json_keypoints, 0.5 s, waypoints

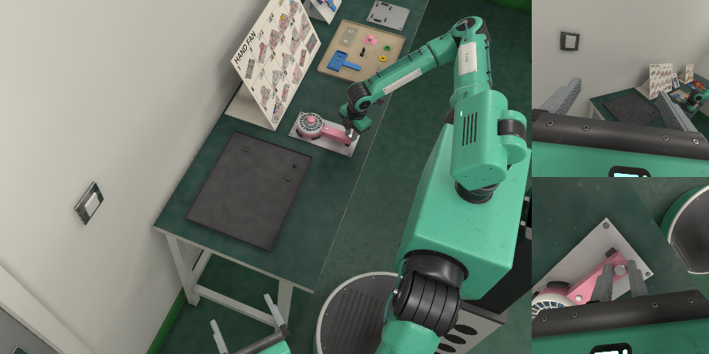R 389 -450 48, -1 0 -100, -86 51 1, 22. L 417 417 476, 73 -68 -7, -67 -73 13, 110. Base. Camera 252 718 1526, 20 -50 -84, -92 -38 1
{"right": {"points": [390.4, -449.6, 168.0, 407.5, -460.6, 47.8, 371.3, -439.3, 48.1]}, "left": {"points": [330.2, 498.9, 484.2, 373.3, 369.5, 483.8, 461.0, 464.0, 467.5]}, "base": [0.0, 0.0, 0.000]}

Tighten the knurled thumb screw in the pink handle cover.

{"right": {"points": [389.9, -448.8, 168.2, 407.2, -437.8, 48.1, 372.3, -461.1, 48.3]}, "left": {"points": [330.0, 498.9, 484.1, 373.2, 369.5, 483.7, 460.9, 464.0, 467.5]}, "base": [-0.1, 0.0, 0.000]}
